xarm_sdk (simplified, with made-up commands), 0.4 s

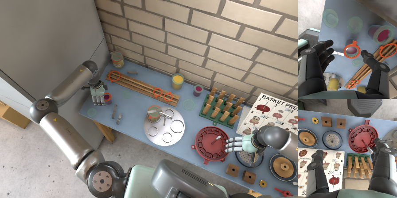R 351 -290 267, -1 0 -100, 0 100 0, 126, tips 0 -75 145, 23 74 147, 0 74 147, -23 74 147. L 511 482 114, -1 0 -100, 98 19 -1, 72, tips 0 46 145, 23 -44 147, 0 -44 147, -23 -43 147. Base. Camera 50 68 1291, 40 11 -91, 24 -97 -1
right.set_servo_cartesian([351.4, -290.5, 267.0, -179.9, -0.5, -180.0])
right.set_gripper_position(850)
right.move_thumb(0.0, -75.3, 145.1)
right.move_index(23.0, 73.6, 146.7)
right.move_middle(0.0, 73.6, 146.7)
right.move_ring(-23.0, 73.6, 146.7)
left.set_servo_cartesian([511.0, 481.9, 113.6, -179.7, 0.0, 100.7])
left.set_gripper_position(484)
left.move_thumb(0.0, 45.6, 145.3)
left.move_index(23.0, -43.6, 146.9)
left.move_middle(0.0, -43.8, 147.1)
left.move_ring(-23.0, -43.2, 146.9)
base.move(0.0, 0.0, 0.0)

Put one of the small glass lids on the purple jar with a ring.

right.set_servo_cartesian([350.6, -290.0, 267.4, -179.9, -0.4, -180.0])
left.set_servo_cartesian([467.7, 515.2, 113.8, -179.8, 0.1, 116.1])
left.move_thumb(0.0, 45.8, 145.5)
left.move_index(23.0, -44.1, 146.9)
left.move_middle(0.0, -43.9, 147.3)
left.move_ring(-23.0, -43.0, 146.9)
base.move(-0.1, 0.1, 0.0)
